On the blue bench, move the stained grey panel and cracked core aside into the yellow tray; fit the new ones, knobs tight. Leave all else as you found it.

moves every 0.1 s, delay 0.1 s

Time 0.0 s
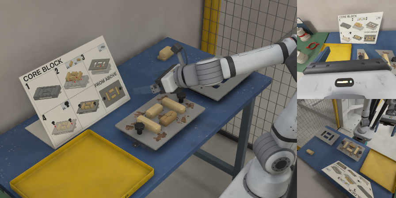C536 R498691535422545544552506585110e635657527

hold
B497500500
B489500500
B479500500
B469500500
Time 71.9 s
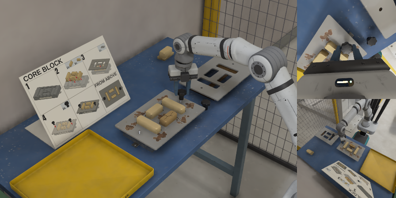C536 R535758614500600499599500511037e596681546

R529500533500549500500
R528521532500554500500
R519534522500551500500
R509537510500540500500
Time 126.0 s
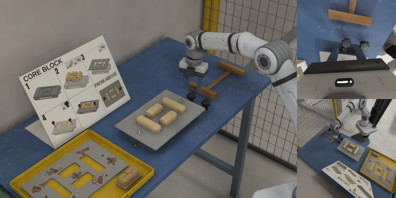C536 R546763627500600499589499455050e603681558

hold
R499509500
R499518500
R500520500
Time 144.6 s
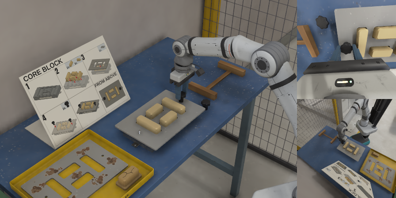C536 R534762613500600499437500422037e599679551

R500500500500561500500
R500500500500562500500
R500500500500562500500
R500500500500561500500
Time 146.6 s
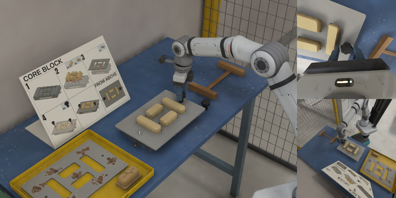C536 R534762613501600499533500594046e598679551

R500500500500446500500
R500500500500440500500
R500499500500438500500
R500499500500438500500
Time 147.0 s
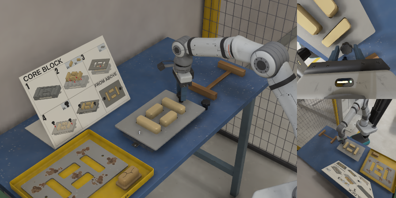C536 R534763613501600499466501594046e598679551

R501500500500439500500
R501500500500439500500
R500500500500439500500
R500500499500439500500
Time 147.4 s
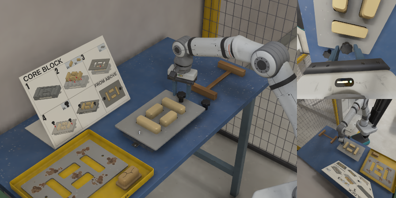C536 R534762613500600500405500531046e599679551

R500500499500439499500
R500499500500439499500
R500500500500439500500
R500500500500439500500
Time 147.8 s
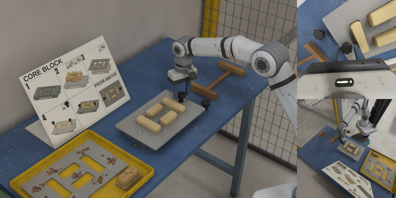C536 R534762613501600500416500445046e598679551

R500500500500439500500
R500500500500439499500
R500500500500439499500
R500499500500439500500
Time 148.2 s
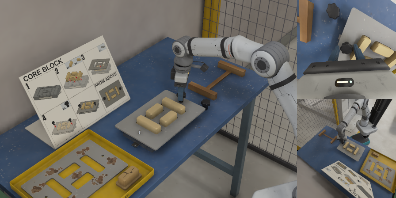C536 R534763613501600499490499400046e598679551

R500500500500439500500
R501500500500439500500
R500500499500439500500
R500499500500439500500
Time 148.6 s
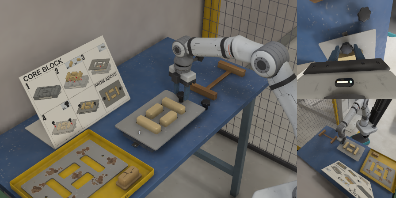C536 R534763613501600499572499430046e598679551

R500499500500438500500
R500500500500438500500
R500500500500452500500
R500500500500477500500
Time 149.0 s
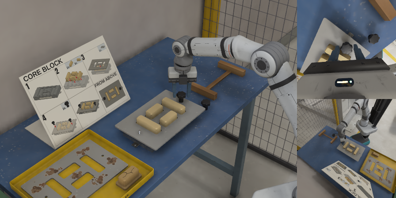C536 R534762613501600499599500513046e598679551

R500500500500494500500
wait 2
R500499500500500500460
R500499500500500500460
R500500500500500500460
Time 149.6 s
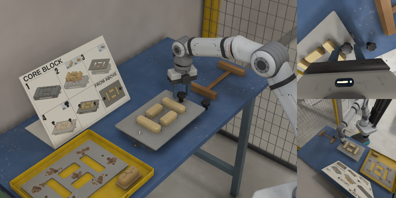C536 R534762613501600499594500534046e598679551

hold
R500500499500500500462
hold
R500500499500514500500
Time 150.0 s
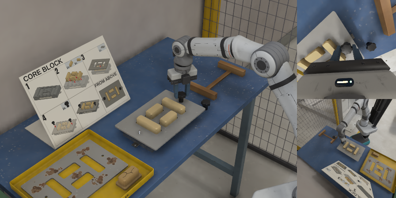C536 R534762613501600499594500534037e598679551

R500500499500538500500
R500500499500555500500
R500500499500560500500
R500500499500561500500
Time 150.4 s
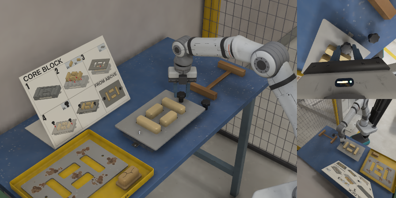C536 R534762613501600499599499488037e598679551

R500500499500562500500
R500500499500562500500
R500500500500562500500
R500500500500562500500
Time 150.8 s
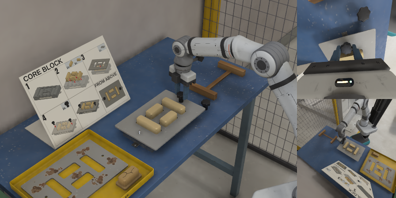C536 R534762613501600499562499422037e598679551

R499500500500562500500
R499500500501561500500
R499500500501561500500
R500500500500561500500
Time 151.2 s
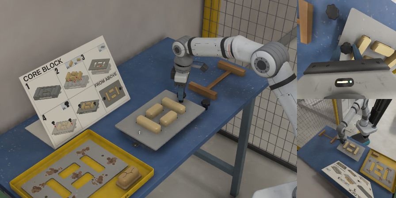C536 R534762613501600499466499406037e598679551

R500500500500561500500
R500500500500561500500
R500500500500562500500
R500500500500562500500
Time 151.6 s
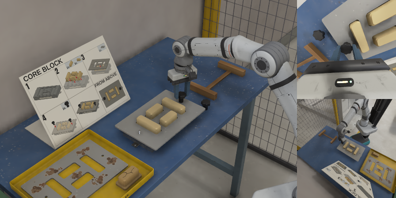C536 R534763613500600499405500467037e599679551

R500500500500561500500
R500500500500561500500
R500500500500561500500
R500500500500561500500
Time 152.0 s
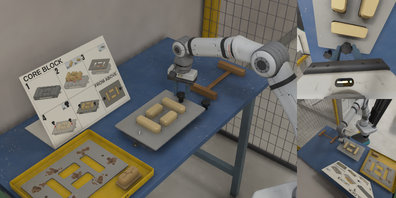C536 R534763613500600499416501554037e598679551

R500500500500561500500
R500500500500561500500
R500500500500562500500
R500500500500548500500
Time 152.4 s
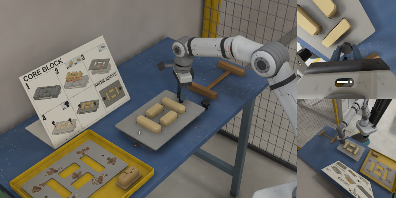C536 R534763613500600499489501599037e598679551

R500500500500524500500
hold
hold
R500500500500500500510
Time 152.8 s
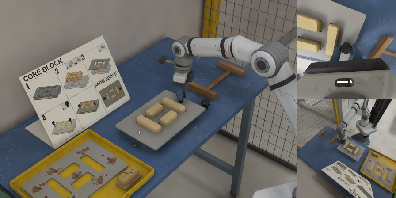C536 R534763613501600499533500595037e598679551

R500500500500500500509
hold
hold
R500500499500496500500
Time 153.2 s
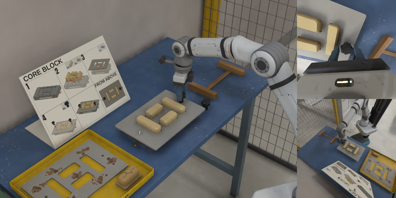C536 R534763613501600499533500595046e598679551

R500499499500475500500
R500499500500452500500
R500500500500441500500
R500500500500439500500
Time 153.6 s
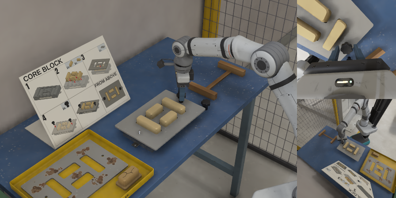C536 R534763613500600499487501599046e598679551

R500500500500439500500
R501499500500439500500
R501500500500439500500
R500500500500439500500
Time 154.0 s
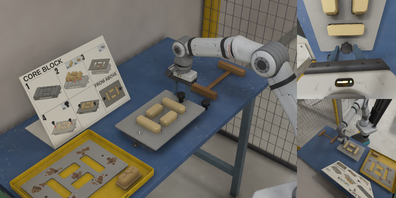C536 R534763613500600499414501552046e598679551

R500500500500439499500
R500500500500439499500
R500500500500439500500
R500500500500439500500
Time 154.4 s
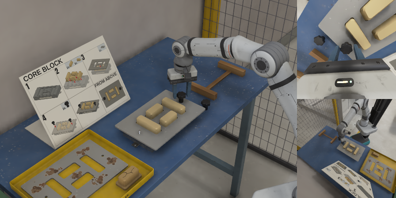C536 R534763613501600499406500465046e598679551

R500499500500439500500
R500499499500439500500
R500500500500439500500
R500500500500439500500
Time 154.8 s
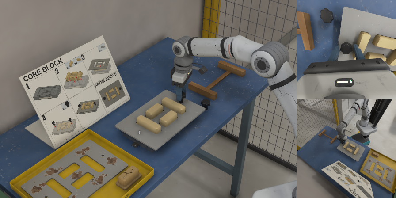C536 R534763613500600499468499405046e598679551

R500500500500439499500
R500499500500439500500
R500500500500439500500
R501500500500443500500
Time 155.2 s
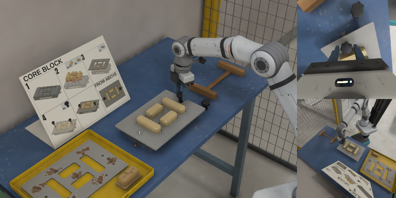C536 R534763613500600499554499416046e598679551

R500500499500463500500
hold
hold
hold
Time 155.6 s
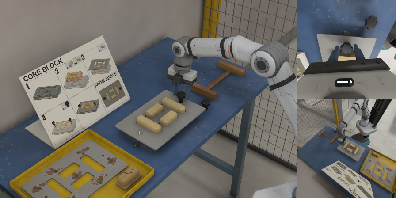C536 R534763613501600499585499447046e598679551

R500499500500500500460
R500499500500500500460
R500500500500500500460
R501500500500500500460
hold
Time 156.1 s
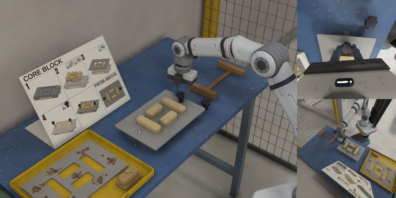C536 R534763613501600499585499447037e598679551

hold
R500500500500512500500
R500500500500535500500
R500500500501551500500
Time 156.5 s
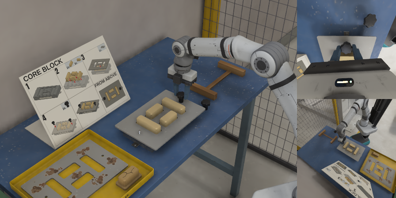C536 R534763613501600499577499437037e598679551

R500500500501556500500
R500500500500556500500
R501500500500556500500
R501500500500557500500
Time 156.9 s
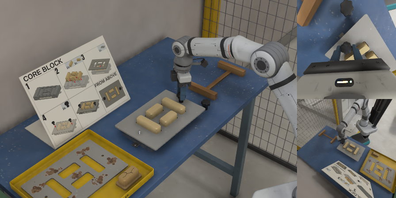C536 R534763613500600499517499401037e598679551

R501500500500557500500
R501500500500557500500
R500500499500556500500
R500500499500556500500
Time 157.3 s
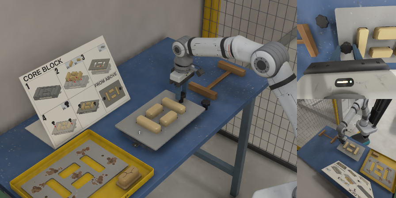C536 R534763613500600499431499428037e598679551

R500500499500557500500
R500500499500557500500
R500500499500557500500
R500500499500557500500
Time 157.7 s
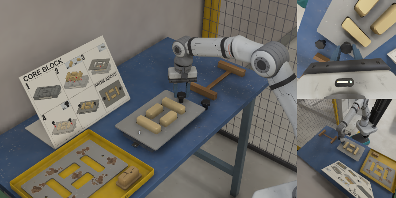C536 R534763613500600499400500502037e598679551

R500500499500556500500
R500500499500556500500
R500500499500557500500
R499500499500557500500
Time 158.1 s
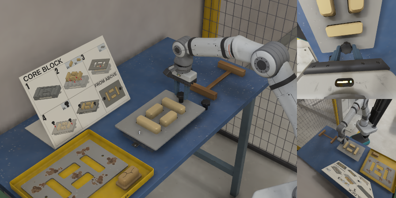C536 R534763613500600499427501568037e599679551

R499500499500556500500
R499500499500550500500
R499500500500540500500
R499500500500527500500
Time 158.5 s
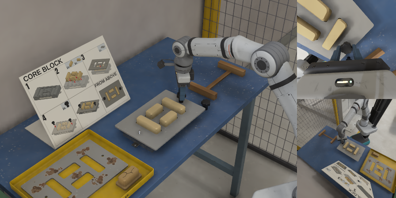C536 R534763613501600499502501600037e598679551

hold
R500500500500506500500
hold
hold
R500500500500503500513
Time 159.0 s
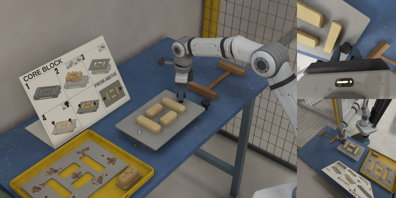C536 R534763613501600499517501599037e598679551

hold
hold
hold
hold
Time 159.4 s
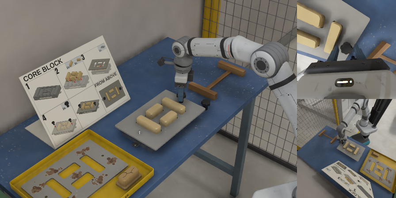C536 R534763613501600499519501598050e598679551

hold
R500493500500493500500
R500480500500478500500
R505471500500464500500
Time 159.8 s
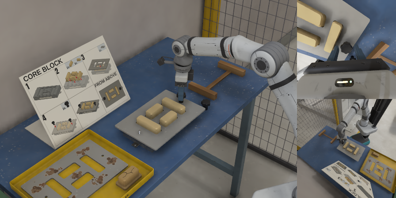C536 R534761613501600499511501599050e598679551

R512472500500454500500
R521480501500450500500
R529490501500449500500
R533497502500449500500
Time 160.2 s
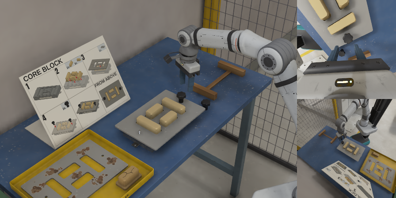C536 R540751614500600500447501585050e603675548

R535500502499450500500
R533504502499450499500
R529507502500450500500
R523513501500449500500
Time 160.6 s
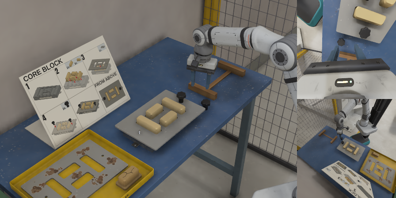C536 R554752615500600499404501527050e611670546

R516519501500447500500
R509525501500448499500
R504528500500451500500
R501522499500463500500
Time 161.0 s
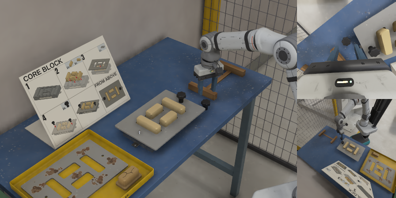C536 R560761615500600499411500454050e614669546

R500511500501482500500
R500502500501495500500
hold
hold
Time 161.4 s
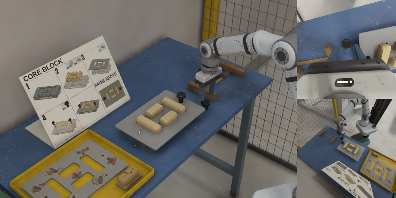C536 R561765615500600499426500433050e613670547

R500508500
R500515500
R500516500
R499513500
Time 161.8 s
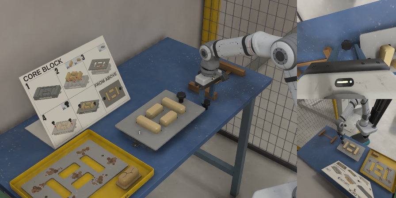C536 R561768615500600499426500433050e612671548

R500512499
R500512500
R500507500
hold
